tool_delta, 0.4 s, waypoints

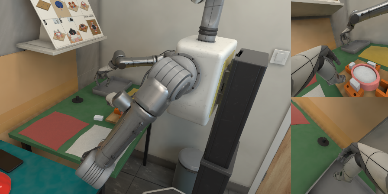R -241 608 1313, 0 100 0, -100 0 10, 40, tips 14 23 134, 26 79 135, 6 79 135, -11 43 72. L -101 591 1001, 12 86 49, 71 28 -65, 24, tips 14 -23 134, 16 -78 136, 7 -47 80, -11 -43 71. Base. Camera 696, 5 46 89, 100 -10 0

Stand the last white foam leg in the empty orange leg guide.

R500500500t500501500i500500500m500500500r500500500 L482479500496463536501t500500500i500500500m500500500r500500500 B500500500
